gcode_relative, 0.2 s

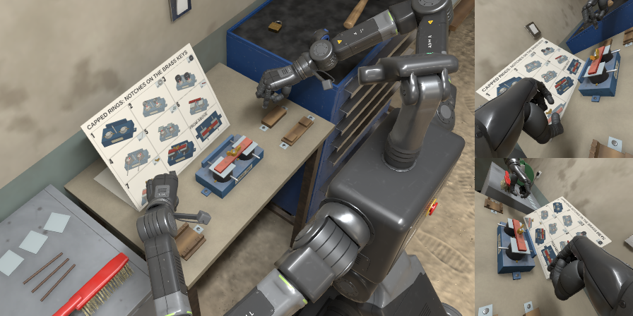R 449 -172 144, 23 32 -92, 52 76 39, 0, tips 21 44 80, 17 46 124, 6 43 75, -10 40 66, -23 39 60. L 449 225 121, 27 -31 -91, -62 67 -41, 9, tips 17 -30 106, 18 -64 108, 6 -44 74, -10 -40 66, -21 -39 59. Base. Camera -118 660 1157, 39 -48 -78, -77 -63 0

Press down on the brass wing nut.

T1 G91 G1 X2.6 Y-35.0 Z2.3 A0.7 B0.0 C-3.6 S0.0
T2 G91 G1 X0.0 Y0.0 Z0.0 A0.0 B0.0 C0.0 S9.2
